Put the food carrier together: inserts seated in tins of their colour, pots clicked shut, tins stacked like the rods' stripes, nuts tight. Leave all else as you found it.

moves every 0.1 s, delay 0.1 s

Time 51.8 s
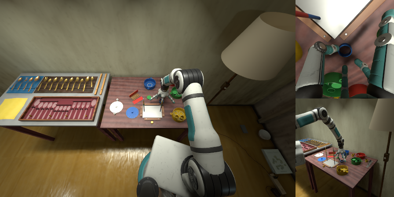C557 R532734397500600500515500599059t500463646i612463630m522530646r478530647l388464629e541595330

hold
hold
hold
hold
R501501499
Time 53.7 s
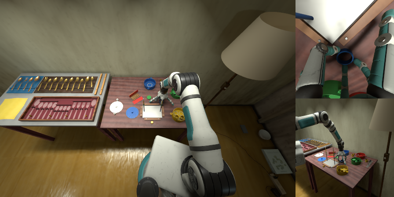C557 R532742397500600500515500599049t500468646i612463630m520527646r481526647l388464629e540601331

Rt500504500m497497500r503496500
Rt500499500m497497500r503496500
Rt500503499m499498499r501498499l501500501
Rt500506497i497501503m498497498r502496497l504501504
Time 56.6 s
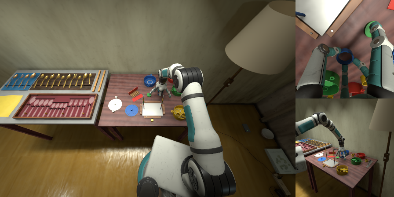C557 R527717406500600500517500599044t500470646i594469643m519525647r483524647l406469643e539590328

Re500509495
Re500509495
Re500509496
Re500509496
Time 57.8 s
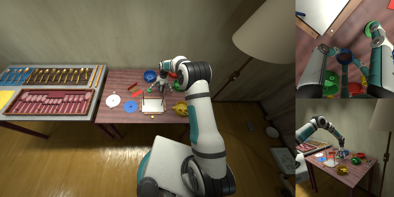C557 R527701406500600500517500599044t500470646i594469643m518525647r483524647l406469643e540579323

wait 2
R501499497 B501501500
R502499496 B501502500
R503499496 B502504500
R504499495 B503504500
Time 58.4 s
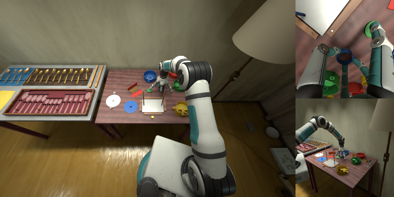C557 R528701405500600500517500599044t500470646i594469643m518525647r483524647l406469643e540579323

R504499495 B503505500
R505499494 B503506500
R505499493 B504507500
R506499492 B505507500
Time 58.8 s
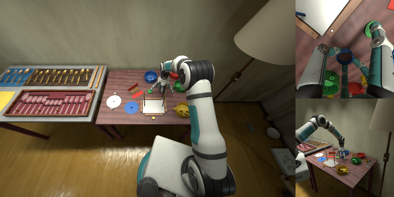C557 R530702403500600500517500599044t500470646i594469643m519525647r483524647l406469643e541577322

R507499492i499500500m498495498r502495498 B505508500
R508499490 B505509500
R508499490 B506510500
R508499490 B506510500
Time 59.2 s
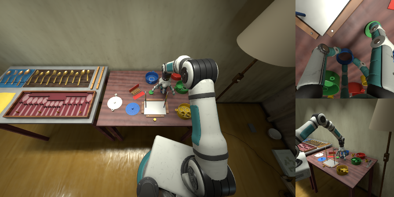C557 R533702399500600500517500599044t500470646i593470643m519524646r483524647l406469643e542574321

R509499489 B506511500
R510499488 B507511500
R509498488 B508512500
R510499488 B508512500
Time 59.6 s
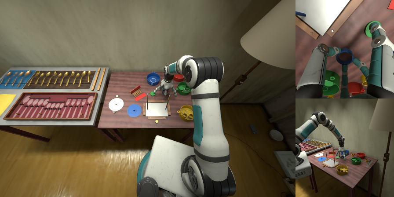C557 R536701395500600500517500599044t500470646i593469643m519524646r483524647l406469643e544571319

R510499488 B508513500
R511499487 B508513500
R511499486 B508514500
R511499486 B508514500
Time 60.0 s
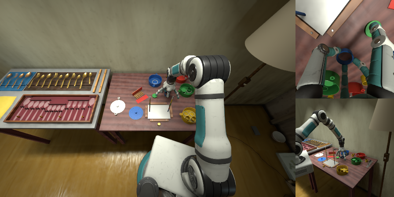C557 R541702389500600500517500599044t500470646i593469643m519524646r483524647l406469643e546567317

R511498487 B508514500
R511499486 B508514500
R511499486 B509514500
R511499487 B509514500
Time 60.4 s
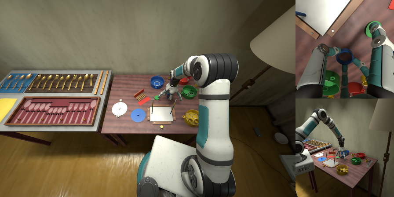C557 R546701384500600500517500599044t500470646i593469643m519524646r483524647l406469643e549564314

R512499487 B509515500
R512499486 B509515500
R511499486 B508514500
R511499486m497496498r503496498 B508513500
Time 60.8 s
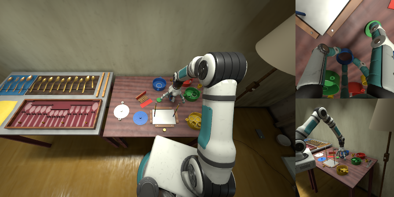C557 R551702378500600500517500599044t500470646i593469643m519524646r483524647l406469643e551561311

R511498487 B508513500
R510499488 B508513500
R509500488 B508513500
R510499487 B508513500
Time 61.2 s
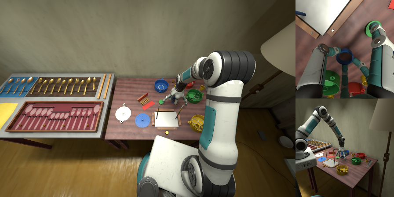C557 R555702373500600500517500599044t500470646i593469643m519524646r483524647l406469643e553559309

R510498488 B507512500
R509499489 B506511500
R508499489 B506511500
R508499490 B506510500
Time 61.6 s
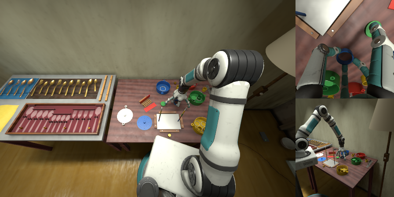C557 R559702368500600500517500599044t500470646i593469643m519524646r483524647l406469643e555557307

R508499491 B506509500
R507499491 B506509500
R506499492 B505508500
R506499493 B504507500
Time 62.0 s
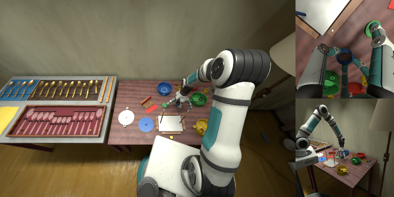C557 R562702365500600500517500599044t500470646i593469643m519524646r483524647l406469643e557556306

R506499493 B504506500
R505499494 B503506500
R504499496 B503505500
R503499496 B502504500
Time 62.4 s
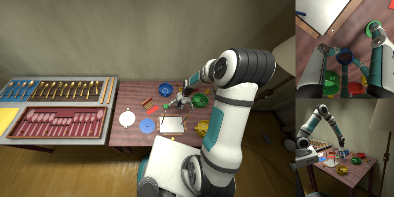C557 R564701363500600500517500599044t500470646i593469643m519524646r483524647l406469643e558555305

R502499496 B502503501
R502499496
hold
hold
